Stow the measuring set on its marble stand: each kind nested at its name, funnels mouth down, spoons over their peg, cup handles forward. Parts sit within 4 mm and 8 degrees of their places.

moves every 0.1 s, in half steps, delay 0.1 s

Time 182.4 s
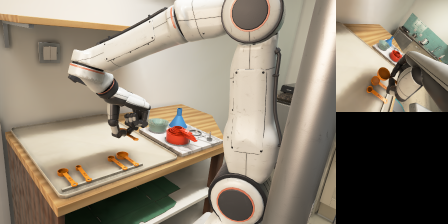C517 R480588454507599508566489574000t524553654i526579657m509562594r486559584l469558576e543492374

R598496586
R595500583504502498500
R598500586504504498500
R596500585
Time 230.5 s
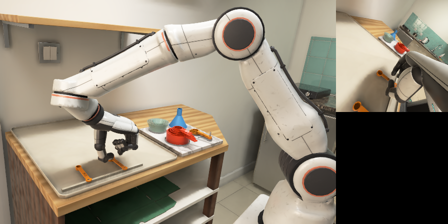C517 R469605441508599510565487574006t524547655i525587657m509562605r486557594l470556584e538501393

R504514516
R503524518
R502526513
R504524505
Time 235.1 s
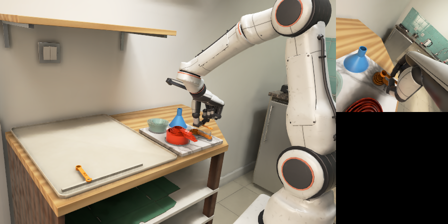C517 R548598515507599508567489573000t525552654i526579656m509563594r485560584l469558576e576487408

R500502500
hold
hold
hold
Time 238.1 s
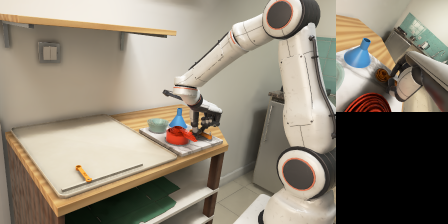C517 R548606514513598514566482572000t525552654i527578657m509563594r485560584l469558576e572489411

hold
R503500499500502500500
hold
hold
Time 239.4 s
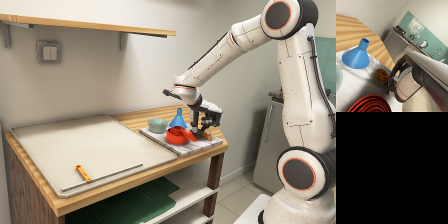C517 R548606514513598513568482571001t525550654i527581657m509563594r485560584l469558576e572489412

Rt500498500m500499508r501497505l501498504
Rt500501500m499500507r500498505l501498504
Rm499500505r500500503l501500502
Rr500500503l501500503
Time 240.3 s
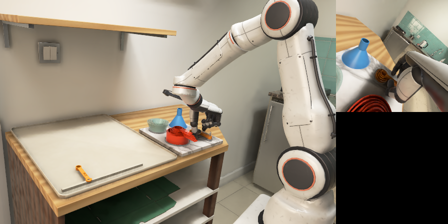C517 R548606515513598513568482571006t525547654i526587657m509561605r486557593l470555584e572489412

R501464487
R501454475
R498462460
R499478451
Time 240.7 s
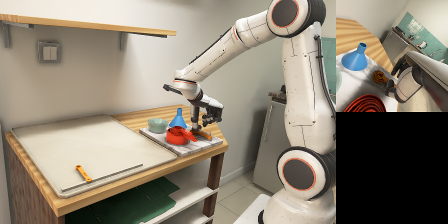C517 R548599512513598513568481571006t525547654i526587657m509561605r486557594l470555584e575487407

R499492462
R500498477
hold
hold
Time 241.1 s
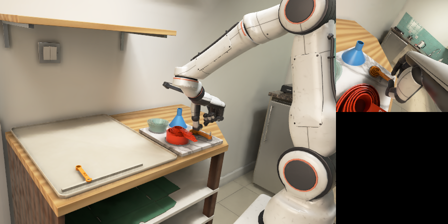C517 R548596504513598514568481571006t525547654i526587657m509561605r486557594l470555584e578485402

hold
hold
hold
R498490496i500499499
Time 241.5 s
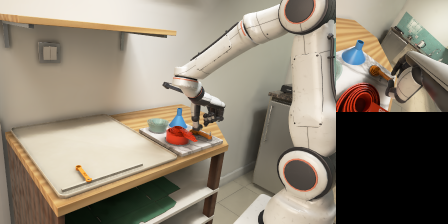C517 R548597504513598513568482571006t525547654i526587657m509561605r486557594l470555584e578485402

R490482489t500502499i500497498m500500499r500500498l501501499
R471480474t500501500i500499500m500500501r500500499l501500500
R453482458t500501500i500498500m500501500r500500499
R431490441t500502500m500500496r500500496l500501497
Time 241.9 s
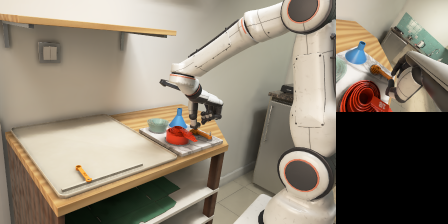C517 R541593499513598513568481571004t525548654i526586656m509561605r486557593l470555584e578485399

R413496428t500500501i499500500m500501501r500500501l500500501
R403500420497500501500m500500502
R399500415496500502500
R399502415
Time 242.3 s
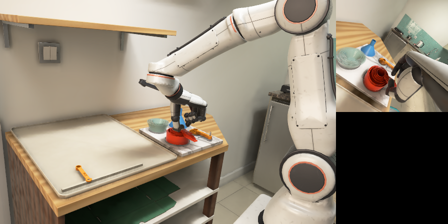C517 R524592484513598514568481570004t525548655i525586657m509562605r486557594l470555585e573486398

R399502415495498504500
R401500416
R402500417
R401500416496500502500
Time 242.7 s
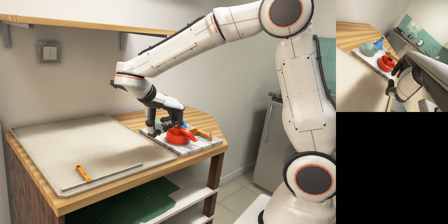C517 R499592464512598513568482571004t525548655i525586657m509561605r486557594l470555585e560490396

R399500415495500504500
R399500415
R402502417
R399502415496498502500
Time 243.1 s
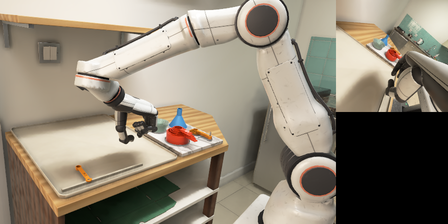C517 R480592448511599512569483571004t525548655i525586657m509561605r486557594l470555585e550494394

R399506415495498504500
R403520420
R407534422i501500500
R424548437
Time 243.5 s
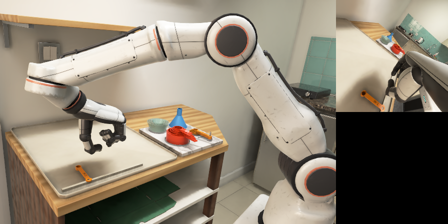C517 R456597428511599511568485571004t525548655i525586657m509561605r486557594l470555585e529509388

R442552449
R464540470497500505500i499500500
R483522485
R495506497
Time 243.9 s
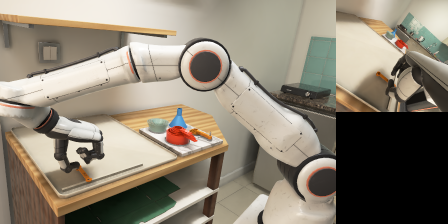C517 R447605420510599511569485571005t525548655i525586657m509562605r486557594l470555585e522517385

hold
R502498501
hold
hold
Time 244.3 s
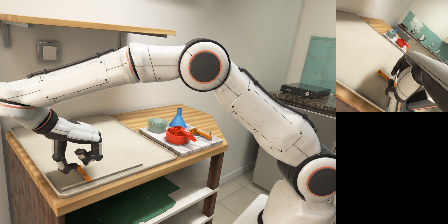C517 R447606420509599510569487571005t525548655i525586657m509562605r486557594l470555585e521518385

hold
hold
hold
R504498500
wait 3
R501500505
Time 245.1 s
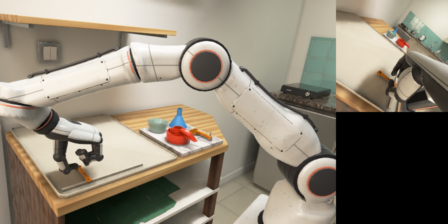C517 R447606420509599510569487571005t525548655i525586657m509562605r486557594l470555585e522517385

R502504513
R502512520
R503518523
R504522514
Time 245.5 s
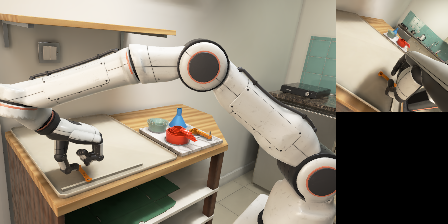C517 R447608423509599510569487571005t525548655i525586657m509562605r486557594l470555585e521518386

R503522506
R502516501
R503508499
hold
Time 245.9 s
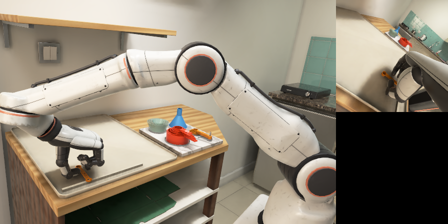C517 R447612424509599510569487571005t525548655i525586657m509562605r486557594l470555585e520520387

hold
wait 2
Rt500505500i501495500
hold
Rt500505500i501495500
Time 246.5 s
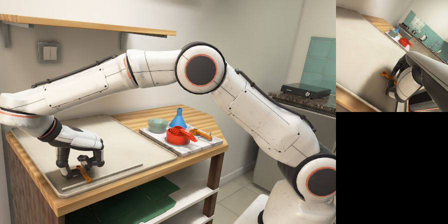C517 R447612424509599510569487571001t525550655i526584657m509562605r486557594l470555585e520519387

Rt500503500i500495500
Rt500503500i500495500
Rt500500499i500498499r500500499l500500499
Rt500501497i500497497m500500496r500500496l500500497
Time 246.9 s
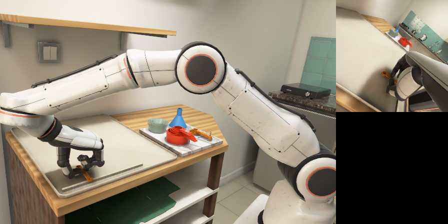C517 R447612424509599510569487571000t525553656i526580658m509562605r486557594l470555585e520519387

Rt500501498m500500495l501500496
Rt500503499i500496499m500500495r500500496l501501496
Rm500500495r500500496l501501496
Rm500500496r500500496
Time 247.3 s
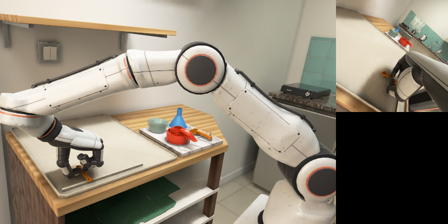C517 R447612424509599510569487571000t525553654i526579656m509562600r486557590l470556581e520519387

Rm500500496r500501496l500501497
Rm500501497
R503494502
R503484502r499502498
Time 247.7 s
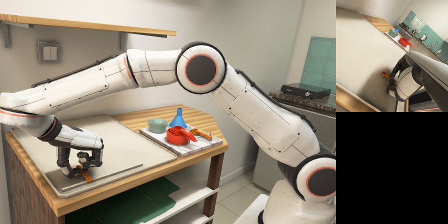C517 R447612424509599510569487571000t525553655i526579657m509562594r486558585l470557577e520519387

R509462508
R520436517498498499500
R540418535
R559410553
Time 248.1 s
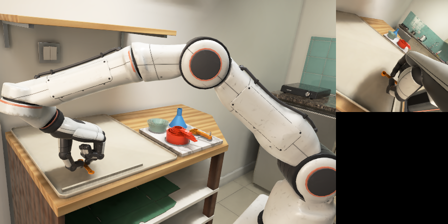C517 R450603427509599509568487572000t525553655i526579657m509563594r486560584l469557576e526512389

R580420570500500500500
R591444579
R598466586501500498500
R601484589501498498500
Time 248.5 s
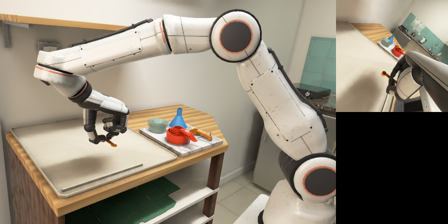C517 R464589440508599508568488573000t525553655i526579657m509563594r486560584l469557576e539501392

R598496586
R598500586
R598498586503500499500
R600498587
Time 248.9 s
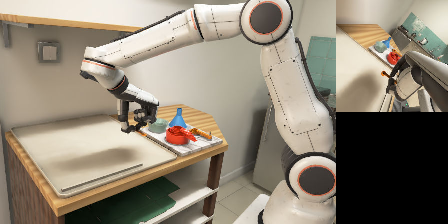C517 R487587461508599508567489574000t525553655i526579657m509563594r486560584l469557576e558490397

R598498586503498499500
R597500587
R597498587
R597498587
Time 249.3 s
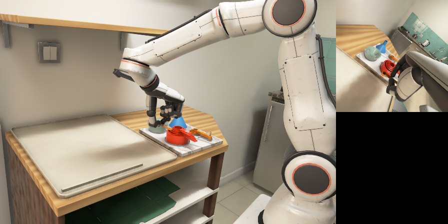C517 R508587480507599508566489575000t525553655i526579657m509563594r486560584l469557576e569487399

R598500586501498498500
R598500586
R596506585
R596520585
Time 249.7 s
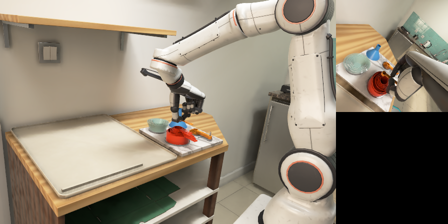C517 R526587496507599507565490575000t525553654i526579657m509563594r486560584l469557576e575486400

R584534575505500499500
R567546560505498499500
R545542538
R525528521503500499500
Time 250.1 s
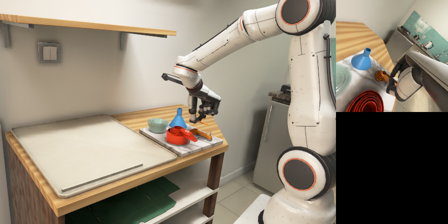C517 R544594512507599508564489576000t525553654i526579657m509563594r486560584l469557576e577486405

R511512509
R503504502
hold
Ri501496497
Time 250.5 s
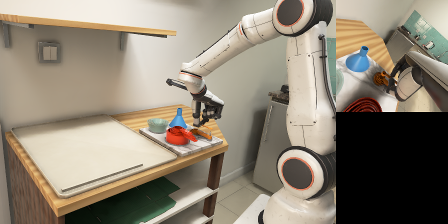C517 R547598515507599509564489576000t525553654i526579657m509563594r486560584l469557576e577487407

hold
hold
hold
hold
